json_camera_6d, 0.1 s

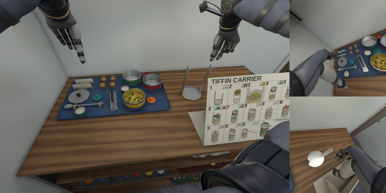R 313 -177 559, -12 78 61, 74 -34 58, 30, tips 14 25 124, 24 69 125, 6 69 125, -10 40 66, -22 39 59. L -222 -152 429, 0 72 70, 44 63 -64, 96, tips 15 12 123, 21 -106 124, 4 -106 125, -13 -107 122, -28 -104 102. Head -26 44. Camera 549, 0 -72 -70
{"right": {"position": [0.313, -0.177, 0.559], "rotation": [-0.662, -0.521, 0.538, 0.740, -0.343, 0.579], "gripper": 0.030, "thumb": [0.014, 0.025, 0.124], "index": [0.024, 0.069, 0.125], "middle": [0.006, 0.069, 0.125], "ring": [-0.010, 0.040, 0.066], "little": [-0.022, 0.039, 0.059]}, "left": {"position": [-0.222, -0.152, 0.429], "rotation": [0.897, -0.308, 0.316, 0.441, 0.627, -0.642], "gripper": 0.096, "thumb": [0.015, 0.012, 0.123], "index": [0.021, -0.106, 0.124], "middle": [0.004, -0.106, 0.125], "ring": [-0.013, -0.107, 0.122], "little": [-0.028, -0.104, 0.102]}, "head": [-0.456, 0.773]}

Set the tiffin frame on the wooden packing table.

{"right": {"position": [0.325, -0.186, 0.579], "rotation": [-0.538, -0.588, 0.604, 0.830, -0.245, 0.501], "gripper": 0.030, "thumb": [0.015, 0.024, 0.124], "index": [0.024, 0.069, 0.125], "middle": [0.006, 0.070, 0.125], "ring": [-0.010, 0.040, 0.066], "little": [-0.021, 0.039, 0.059]}, "left": {"position": [-0.222, -0.152, 0.428], "rotation": [0.898, -0.308, 0.316, 0.441, 0.627, -0.642], "gripper": 0.096, "thumb": [0.015, 0.012, 0.123], "index": [0.021, -0.106, 0.124], "middle": [0.004, -0.106, 0.125], "ring": [-0.013, -0.107, 0.122], "little": [-0.028, -0.104, 0.102]}, "head": [-0.456, 0.773]}
